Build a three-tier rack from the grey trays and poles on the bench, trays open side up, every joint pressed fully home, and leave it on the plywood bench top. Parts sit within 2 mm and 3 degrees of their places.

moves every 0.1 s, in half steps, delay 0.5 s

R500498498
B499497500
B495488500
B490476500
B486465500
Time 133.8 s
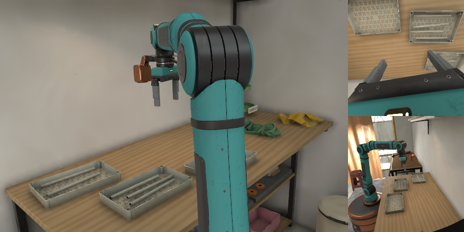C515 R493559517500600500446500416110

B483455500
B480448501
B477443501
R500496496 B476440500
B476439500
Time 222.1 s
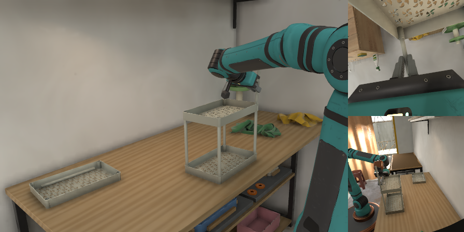C515 R581556540568549554438500578011

R498514496504500494500
R500512496
hold
hold
hold
R500502498500500500500
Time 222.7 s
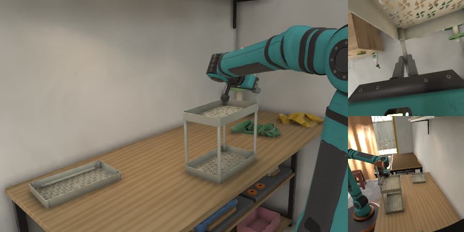C515 R581557539570546555438500578011

R500500498
R500498498500500498513
hold
hold
hold
hold
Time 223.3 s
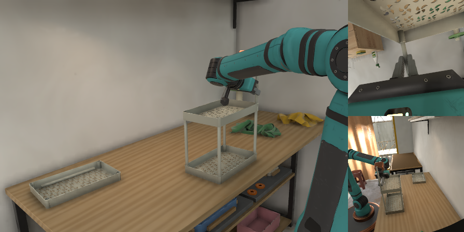C515 R581558539570544556438500578011

hold
hold
hold
R487492485
R468486472
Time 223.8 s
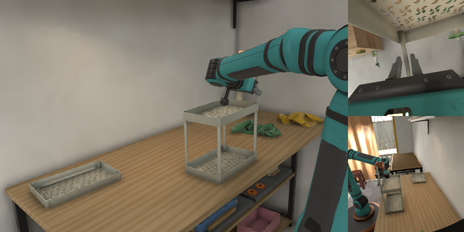C515 R581558539571544556438501578024

R441478456500500502500
R418474446496500506500
R396476446489500515500
R381482451480500525500
R373492459476500530500
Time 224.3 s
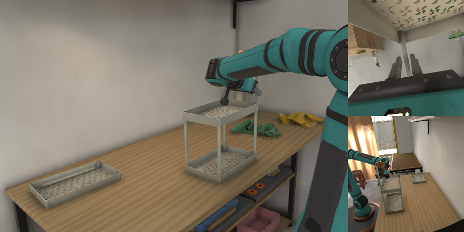C515 R580558538571544556438501578024

R368498462474498532500
R367506460472498532500
R367512460472498532500
R367518460472500532500
R369522460471500534500
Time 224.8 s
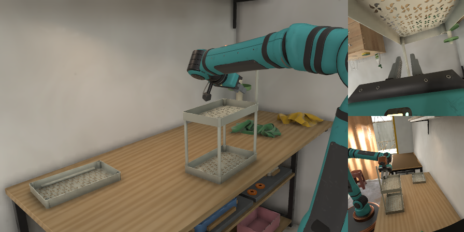C515 R558553527566555552438500578024

R369528460471500534500
R369534458473498534500
R369538458474498532500
R371540459474498532500
R370544461474500532500
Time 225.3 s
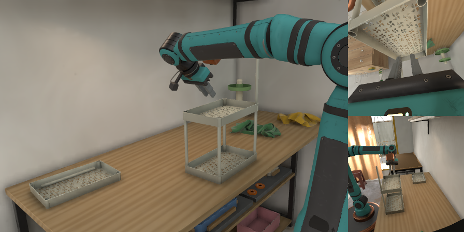C515 R527555518549578538437501577024

R372548463474500532500
R372550461474500532500
R374552461474498532500
R374552461476498532500
R376554463476500530500
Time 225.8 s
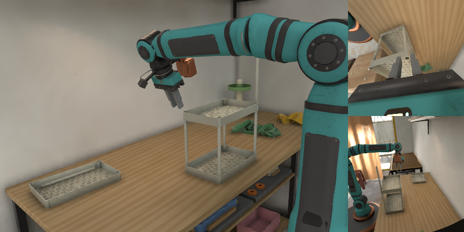C515 R497564509527594521436502576024

R376554463476500530500
R378556463476500530500
R378558461476500530500
R380558463476500530500
R380558463476500530500
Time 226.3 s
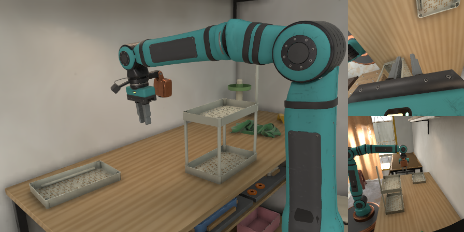C515 R468576500504600501434501576024

R380556463476500530500
R384554466476500530500
R392552468478500528500
R414542476482500523500
R437530481487500517500
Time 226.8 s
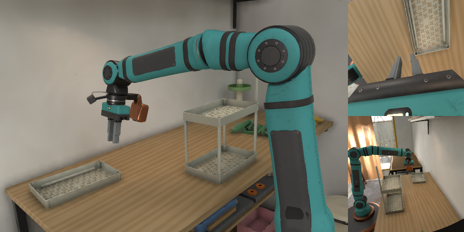C515 R440590491482597482434501575024

R465514489
hold
hold
R500498500500500502500
hold
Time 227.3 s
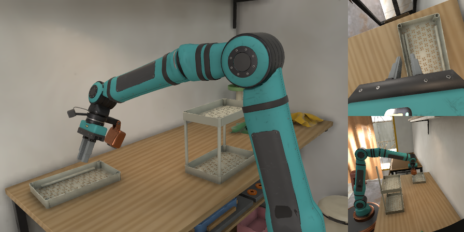C515 R416602484464587467433501574024

hold
R502498500
hold
hold
R502498500
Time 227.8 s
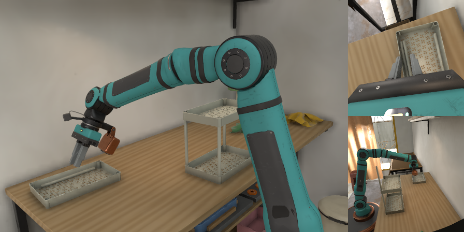C515 R412603483461585465433500574024

hold
hold
R502496500
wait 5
R496514496504500496500
R490534493509500491500
R481562489515500481500
R477578486520500477500
R481580487517500481500
R491572491511500489500
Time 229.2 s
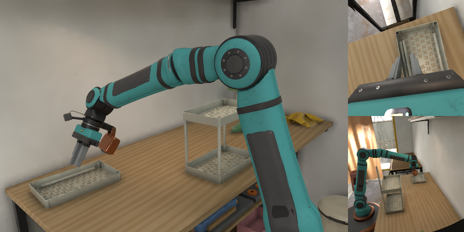C515 R413603484461585465433500574024

R498550498
R500534500
R498516504
R493504508
R489502513
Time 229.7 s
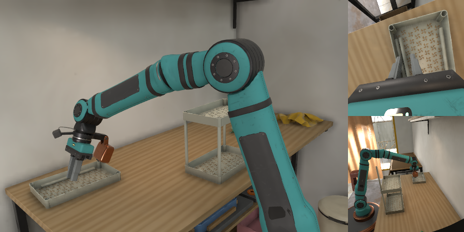C515 R408619481473593475433501574024

R485502517
R487500515
R489500513
R493492508
R500484500
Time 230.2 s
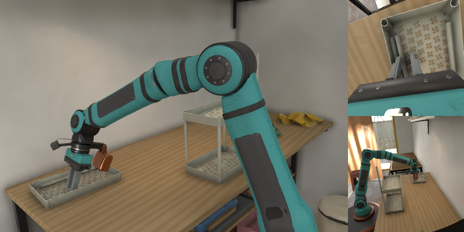C515 R407625482474594476433501574024

R515482483
R528486470
R526492472
hold
hold
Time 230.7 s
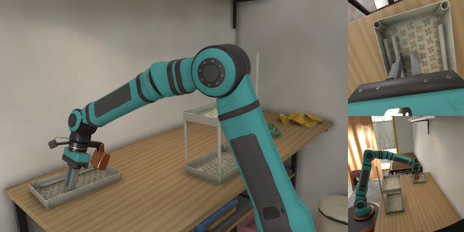C515 R405624485474594476433501574024

hold
hold
hold
hold
hold
